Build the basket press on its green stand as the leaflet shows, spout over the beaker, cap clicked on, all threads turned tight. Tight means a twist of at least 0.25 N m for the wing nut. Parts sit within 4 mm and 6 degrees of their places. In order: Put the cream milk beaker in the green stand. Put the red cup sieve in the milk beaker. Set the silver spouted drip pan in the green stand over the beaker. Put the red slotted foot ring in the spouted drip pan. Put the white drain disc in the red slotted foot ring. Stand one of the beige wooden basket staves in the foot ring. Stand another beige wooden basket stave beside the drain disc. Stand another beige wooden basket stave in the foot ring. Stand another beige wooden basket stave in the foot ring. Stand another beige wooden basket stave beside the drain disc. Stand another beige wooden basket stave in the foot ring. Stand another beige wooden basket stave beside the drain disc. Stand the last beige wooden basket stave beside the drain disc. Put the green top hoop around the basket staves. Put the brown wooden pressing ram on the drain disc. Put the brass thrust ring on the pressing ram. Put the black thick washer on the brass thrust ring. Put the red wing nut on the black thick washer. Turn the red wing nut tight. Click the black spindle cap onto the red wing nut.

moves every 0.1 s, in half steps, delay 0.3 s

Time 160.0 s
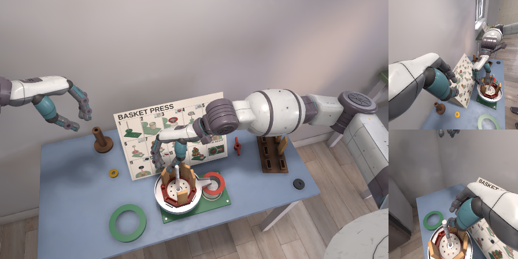C556 R486691343474584452411498545018t521539653i530577654m506577654e636665378 L432641349533594488448507415016t522460653i530424655m506424654e411622228

R594494554497490500500e592478482
R597500554497490500500
R597506554499490498500
R598512553499490498500
R598514553499490498500
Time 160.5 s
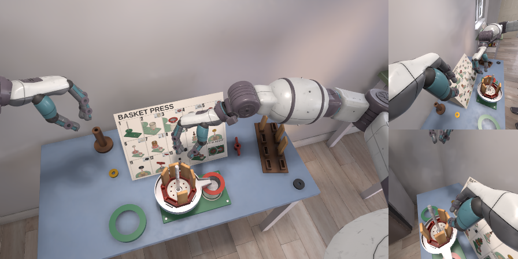C556 R506688356476583450408498540018t521539653i529577654m506577654e657661375 L433641349533594488448507415016t522460653i530424655m506424654e411622228

R598516553499490498500e577492466
R600518552499488498500e570490467
R600518552497488500500e565492466
R597522552497488500500e560494467
R597524552499488498500
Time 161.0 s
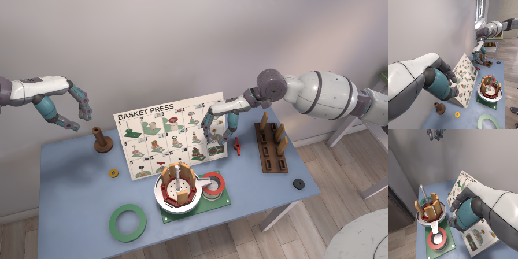C556 R532691369481583448405498532018t521539653i529577654m506577654e679659366 L432641349533594488448507415016t522460653i530424655m506424654e411622227

R597526552499488498500
R597526552499488498500
R597528552499488498500
R596530550498488497500e527490482
R596534550498488497500
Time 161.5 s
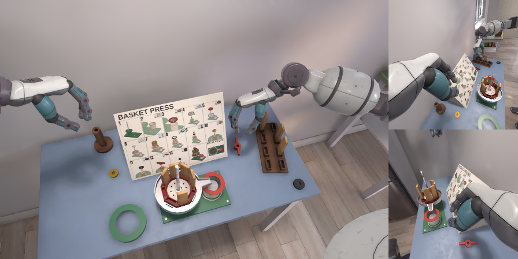C556 R558697383486583446402498522018t521539653i529577654m506577654e692658358 L432641349533594488448507415016t522460653i530424655m506424654e411622228

R594536551499486498500
R593540550499486498500
R590542549500486497500
R588548549499486496500e497506500
R581550546498486497500e491508504
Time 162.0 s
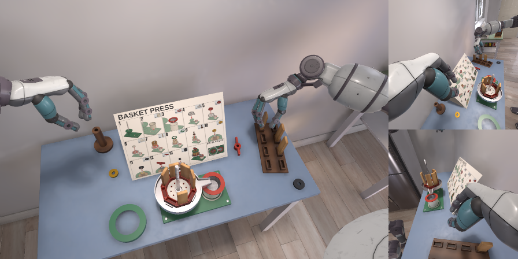C556 R583705396492582443401498511018t521539653i529577654m506577654e698658353 L432641349533594488448507415016t522460653i530424655m506424654e411622228

R565548539498486497500e484512509
R546544528500488497500e483514511
R525526516
hold
R500502500
